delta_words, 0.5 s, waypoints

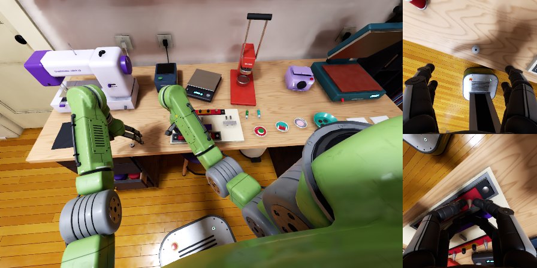R -76 648 438, 7 99 12, -86 0 51, 11, tips 18 -13 147, 18 14 147, -18 8 144, -18 -6 144. L -323 595 340, 0 100 0, 93 0 37, 126, tips 18 74 147, 18 -74 147, -18 -74 147, -18 74 147. Camera 690, 0 84 55, 100 0 0

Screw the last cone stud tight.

R left 19 up 4 near 1 ccw 66 open 6t500497500i500502500m500508502r500490502 L right 0
